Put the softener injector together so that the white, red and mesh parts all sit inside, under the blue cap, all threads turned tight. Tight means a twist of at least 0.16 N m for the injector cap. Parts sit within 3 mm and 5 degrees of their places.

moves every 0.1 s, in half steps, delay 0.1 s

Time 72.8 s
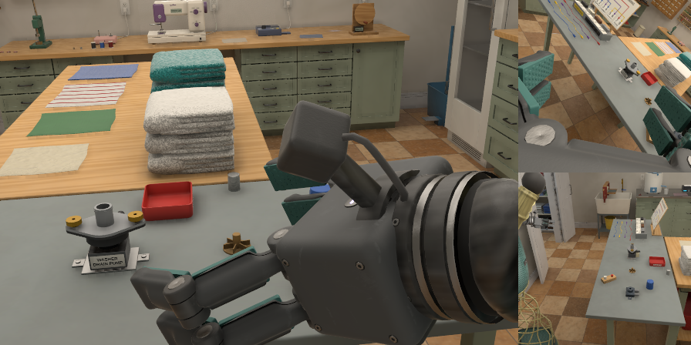C522 R491540328432534565562479576112e586448369

hold
B505500500
B517500500
B532500500
B544500500
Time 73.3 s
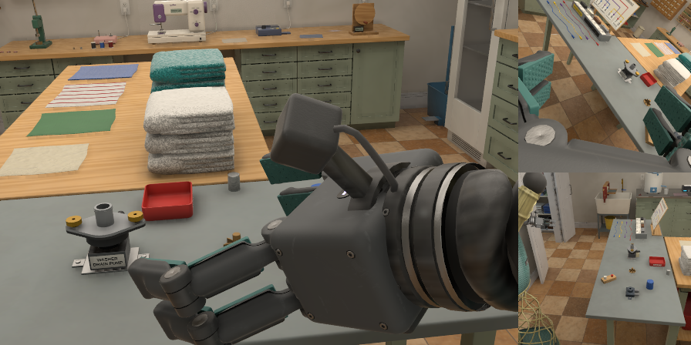C522 R490540331432534565562479576112e585448372

B551500500
B552500499
B547500499
B537500500
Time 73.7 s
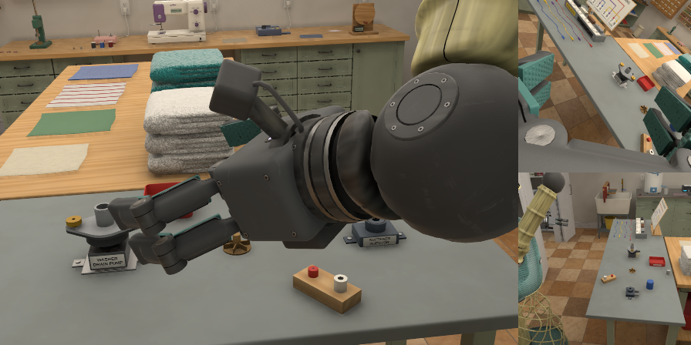C522 R481540354432534565562479576112e578448392

B523500500
hold
hold
hold
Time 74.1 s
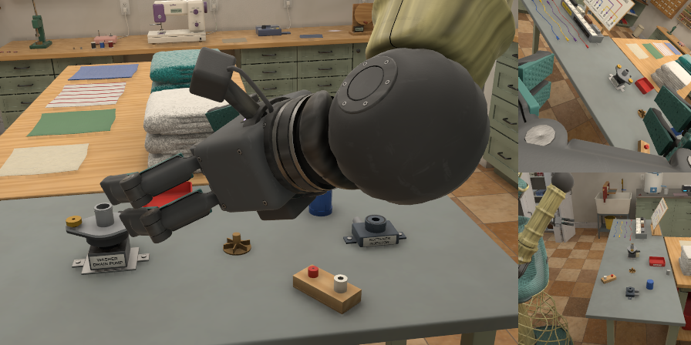C522 R478540361432534565562479576112e574448402

hold
hold
hold
hold
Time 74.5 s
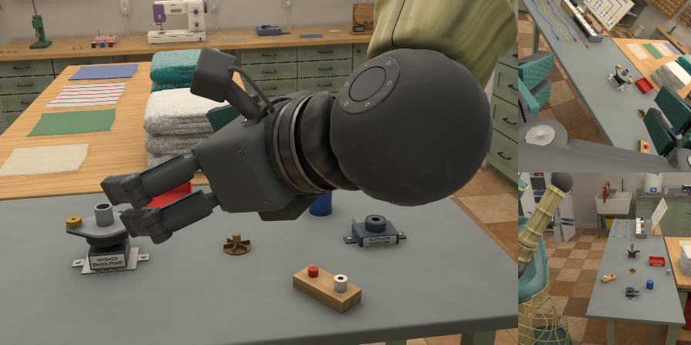C522 R478540361432534565562479576112e574448402

R505506506498500499500
R511516522497500498500
R523528540493502495500
R533540555490504493500
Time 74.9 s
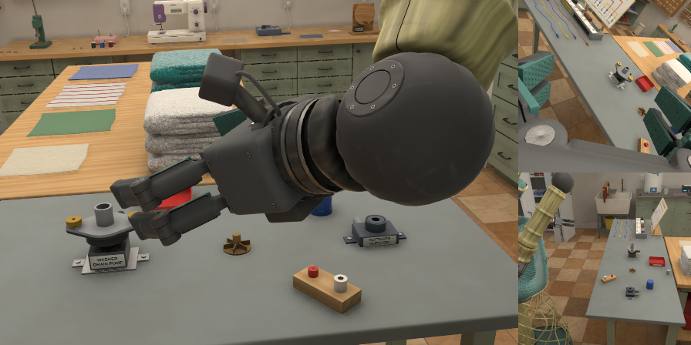C522 R480543364433536565562480576112e575448404

R540550565487504491500
R542554573484504491500
R545556575482504490500
R545556575484504489500
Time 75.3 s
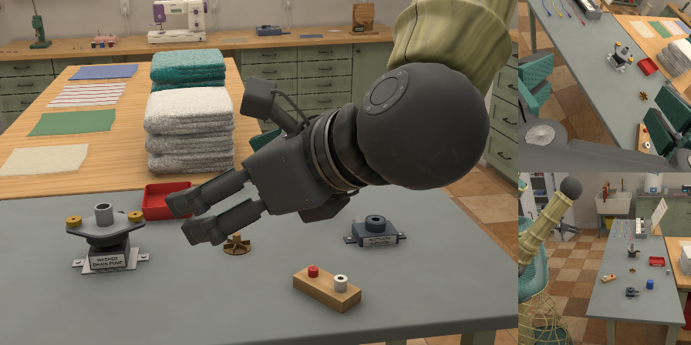C522 R489554379437547562563484576112e583454418

R544556573482504487500
R544556573482506487500
R543556574482506487500
R543556574482506487500e576540558
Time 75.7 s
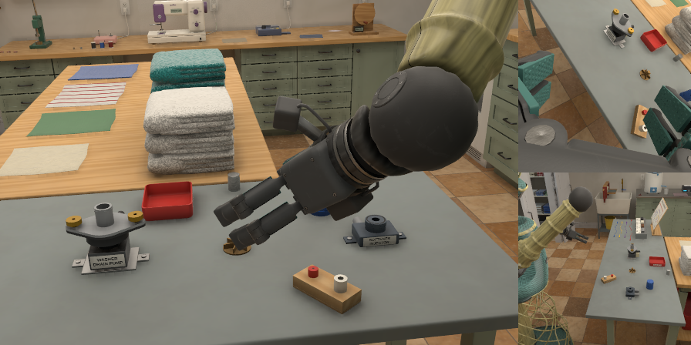C522 R499566396444560557564488576112e598464435

R544554573481506489500e581540552
R544554573481504489500
R544554573482504487500
R543554574482506487500
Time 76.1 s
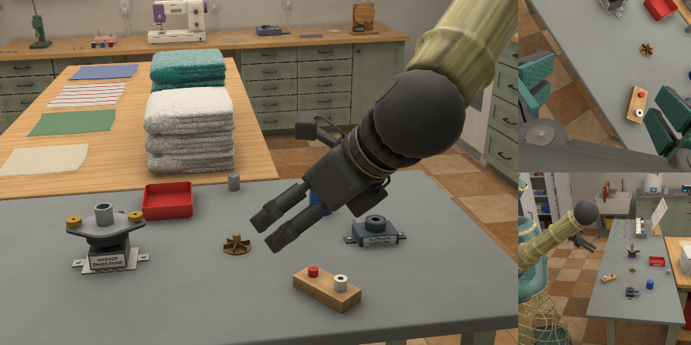C522 R509579412451572549566493575112e615474447

R542556573482506487500
R543556571484504489500
R543556571485504490500
R543556571485504490500
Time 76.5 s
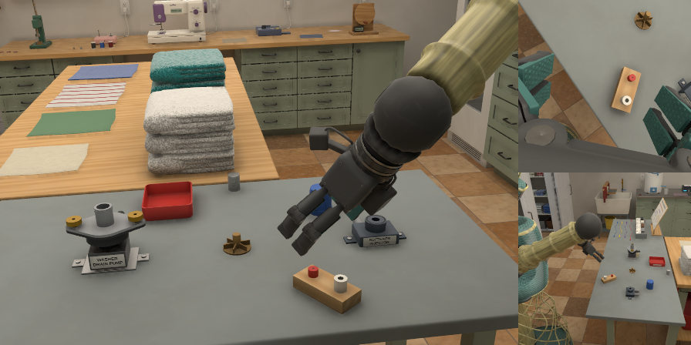C522 R518592429460582540568497573112e632483454

R537556565487504491500
R533550555489504492500
R521536537
R511522520497502498500
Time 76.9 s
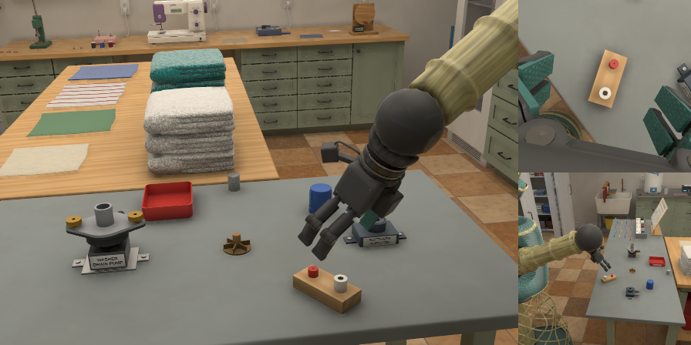C522 R526604442466588533570500572112e643491458

R505512506
hold
hold
hold
hold
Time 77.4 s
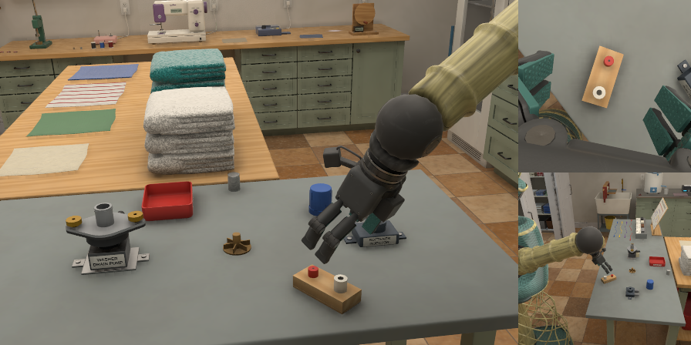C522 R528606444467589532570500571112e645493459

hold
R497498500
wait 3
R499512502500500500460
R498526503500500500460
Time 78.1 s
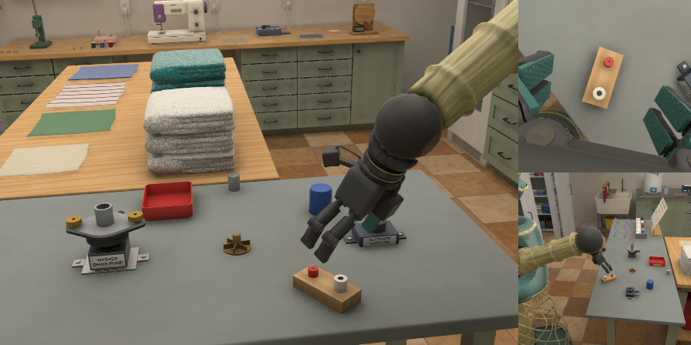C522 R527606444467589532570500571112e644493459

R497548505500500500460
R497562505500500500460
R498556503500500500476
R500540500
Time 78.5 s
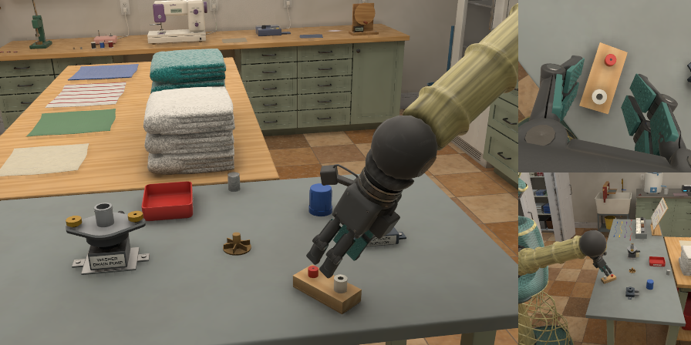C522 R527615445467589532570500571060e641500462

R501526498
R500514500
R500508500
hold
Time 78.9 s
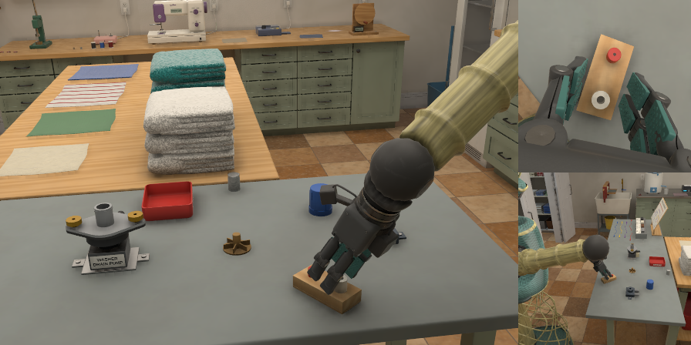C522 R527622445467589532570500571052e639505464

hold
R498498499500500500460
R498498499500500500460
R500500500500500500461
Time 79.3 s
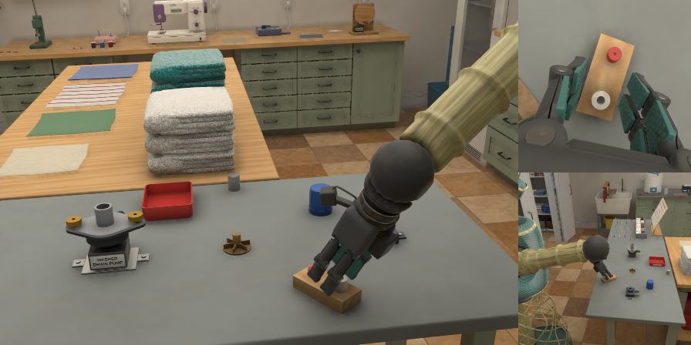C522 R527622445467589532570500571050e639505464

hold
hold
hold
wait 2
R498490499
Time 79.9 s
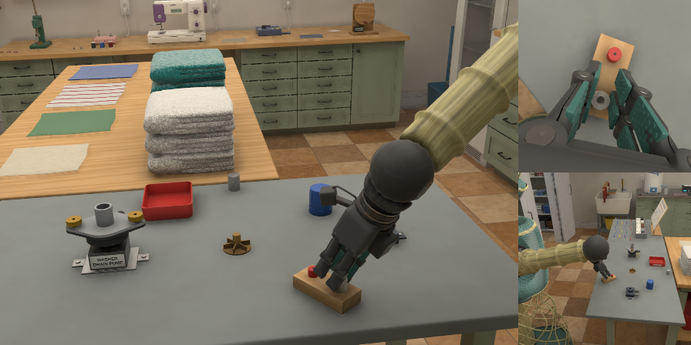C522 R527622445467589532570500571020e639505464

R500478500
R502466501
R506458509500502500500
R519460533500508500500
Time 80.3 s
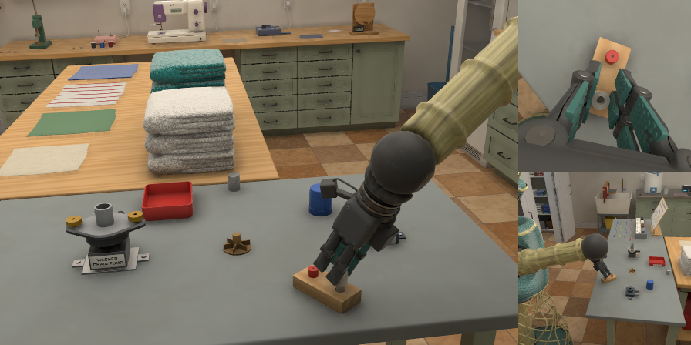C522 R527618445467589532570500571020e641502463

R533466557500512500500
R545474575500514500500
R551480584500518500500e567498488
R551486587500520500500e561504489
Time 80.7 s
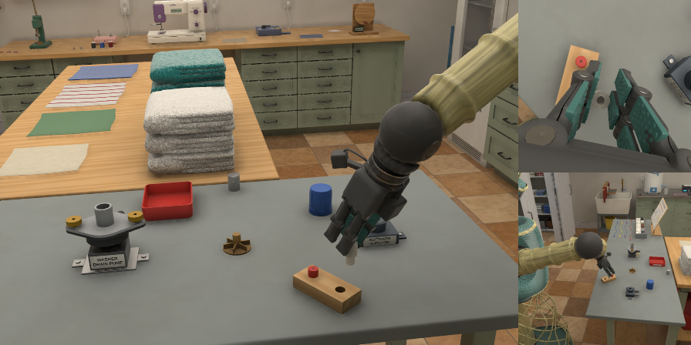C522 R534610457470589535576500565020e652497459

R550490589501518498500e557504488
R550492589501518498500e551506489
R551494587503518500500e546506490
R549498580502516501500
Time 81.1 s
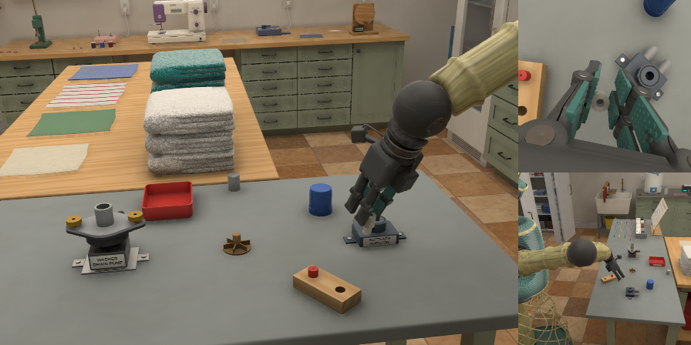C522 R545608476475589538584500554020e665498457

R541502570500514500500
R529506549
R515508528501504498500
R505506511
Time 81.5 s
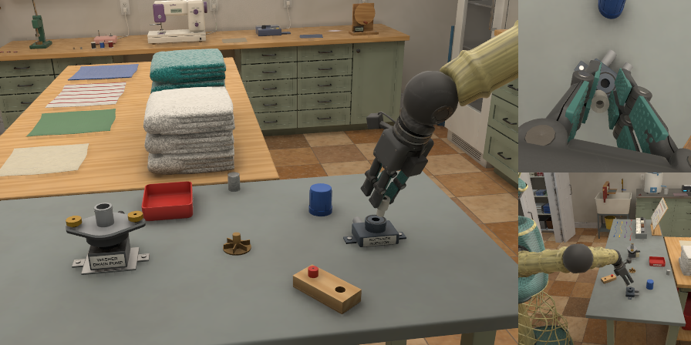C522 R555609492479589540589501546020e672500456

hold
hold
R497498500495500497500
R495498504489500495500
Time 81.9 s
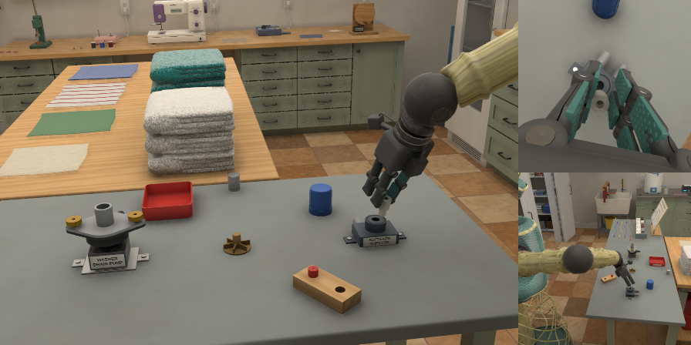C522 R555609493479589541589500545020e672500456

R490502508481500492500
R489508509476500488500
R490508508481500489500
R492506504486500492500
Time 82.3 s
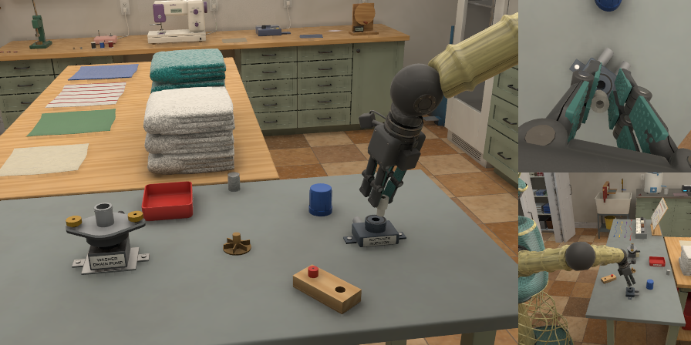C522 R554610495485595529589500545020e667499457

R496504502
hold
hold
hold
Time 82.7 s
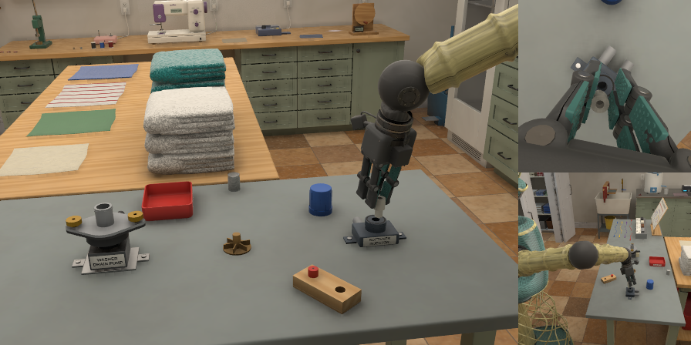C522 R553611495489597523590500545020e664500458

R500500500
R499500504
R497502508
R496504509
R496504509
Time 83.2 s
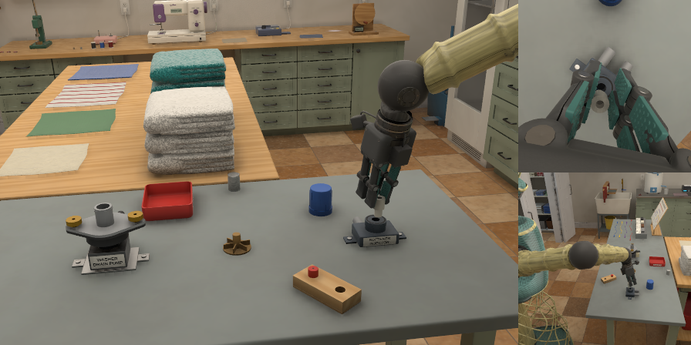C522 R553611496489597523589500545020e664501458

R498504506
R498506503
R497510500
R498512499
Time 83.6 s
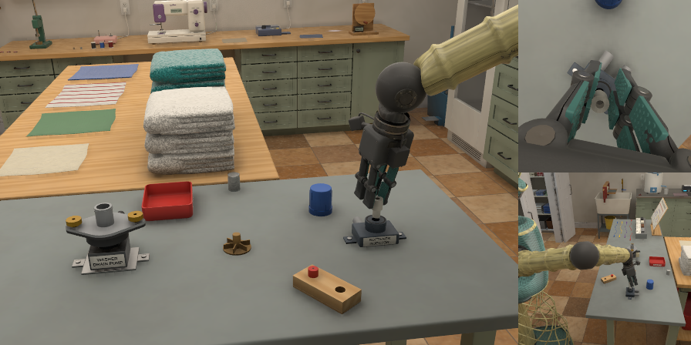C522 R552613498489597523589500545020e663501459

R500512500
R501510498
R500512497
R498516499
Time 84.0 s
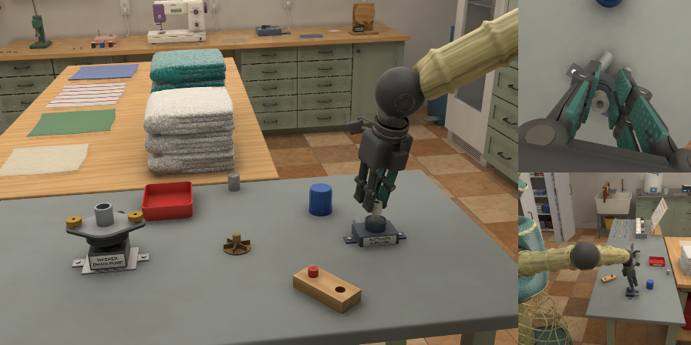C522 R552615498489597523589500545020e662502460

R498518499
R500520500
R501522498
R501524498
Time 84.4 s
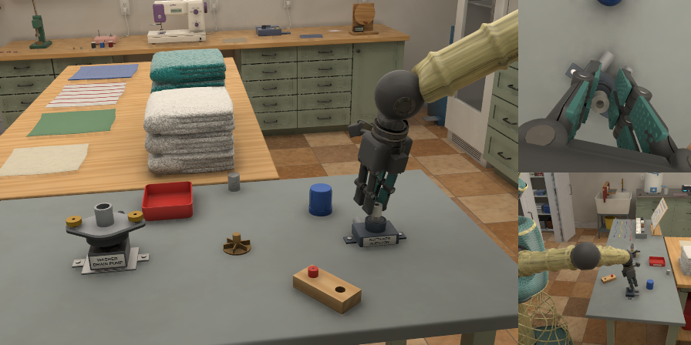C522 R552616498489597523589500545020e661503460

R498526499
R498526499
R498526499
R501526498499500502500
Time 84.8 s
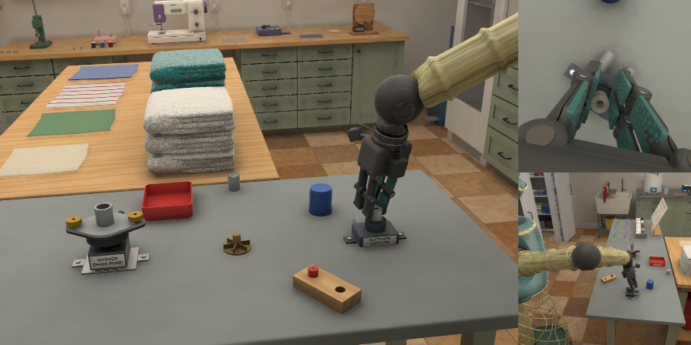C522 R552618498489597523589500545020e661504460

R499500502500500500500
R500500500
hold
hold
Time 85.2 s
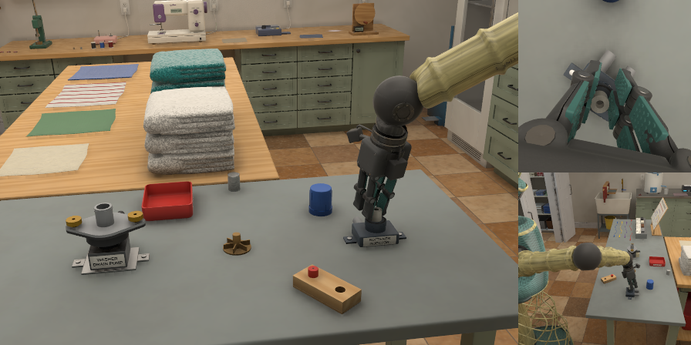C522 R552619498489597523589499545020e660504460

hold
hold
R500500500499500502521
R500498500
hold
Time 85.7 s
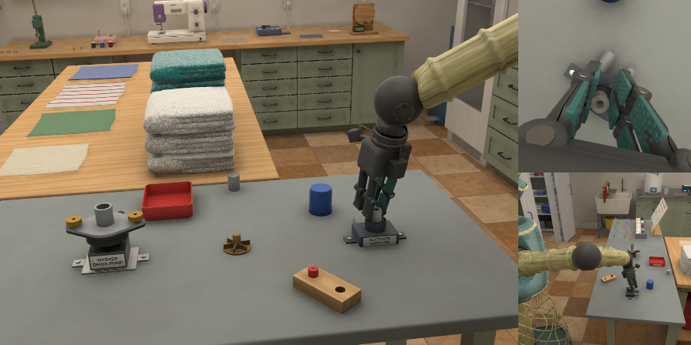C522 R552619498489597523589500545021e661504460

R498498499
hold
hold
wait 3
R498488499
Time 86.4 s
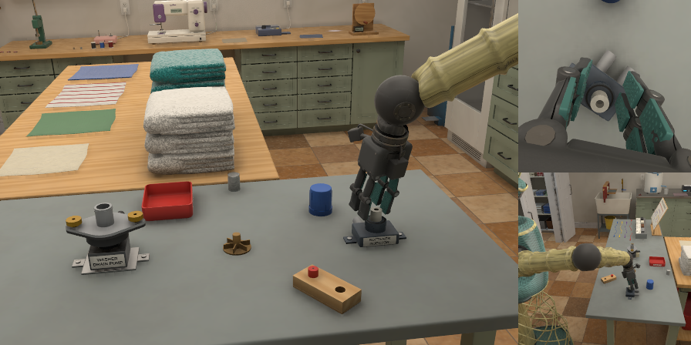C522 R552618498488597522589500545042e661504460

R498474499
R495458494502498501500
R485450482503494502504
R469458461505490503500
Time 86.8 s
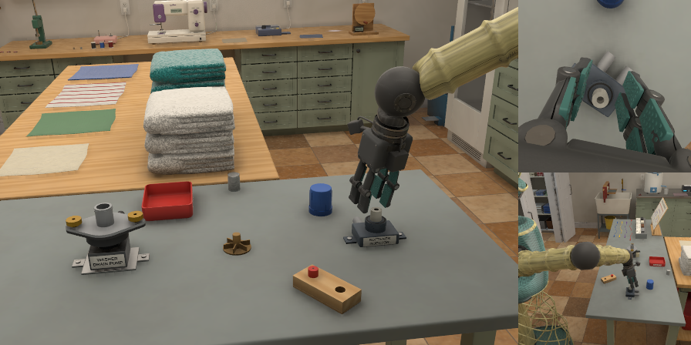C522 R551613498488597523589501545042e662501459

R451472441508488506500
R440492429510484507500
R435504425510484507500
R436514424510484507500
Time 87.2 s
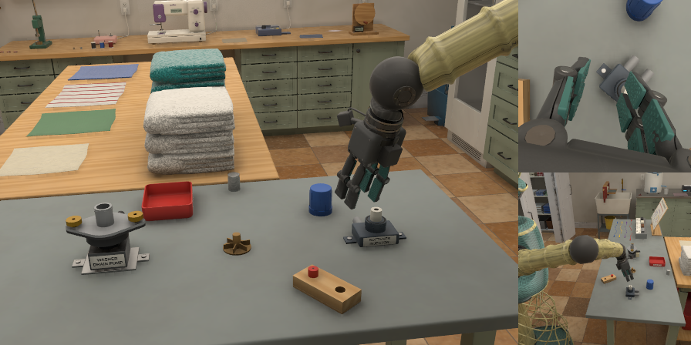C522 R542607486482595527584501554046e658496458

R438520425510482507500e450506512
R438522425510482507500e446514514
R439524426510484507500
R445526432507486507500
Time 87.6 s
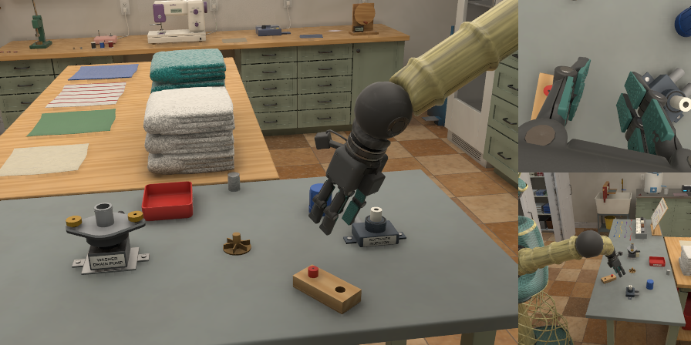C522 R528611470473591532577500564046e646496460

R452524442505488506500
R469522461
R482516480502498501500
R493510493
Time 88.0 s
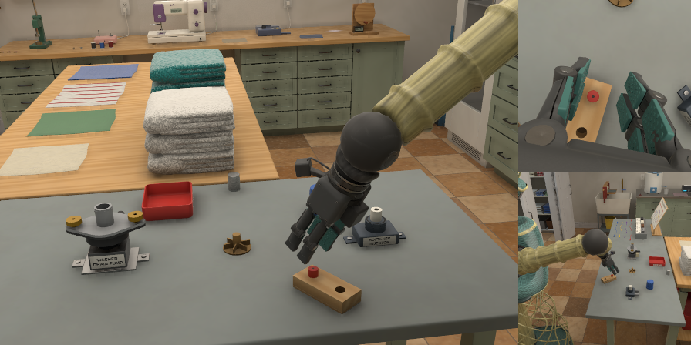C522 R518616457467588533571500570046e635500462

hold
hold
hold
hold
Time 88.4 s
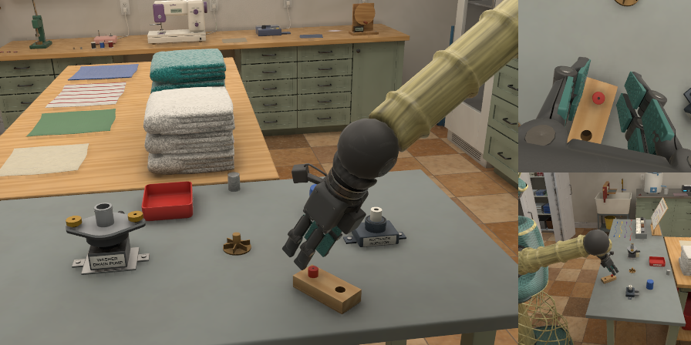C522 R517617456467588534571500570046e634501463

R498508499
R500518497500498500500
R500522500
R500520500
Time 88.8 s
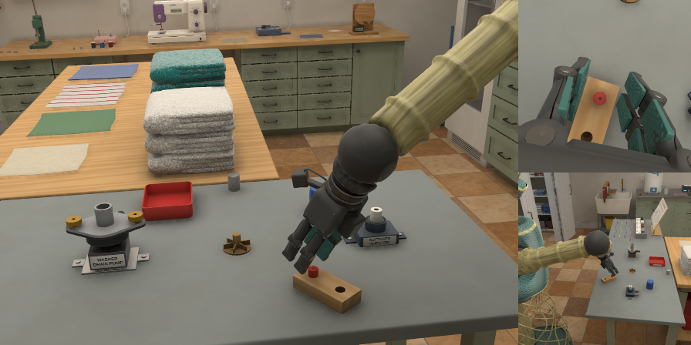C522 R517620456467588533570500571046e633502463

R500516500
R500512500
R500506500
hold
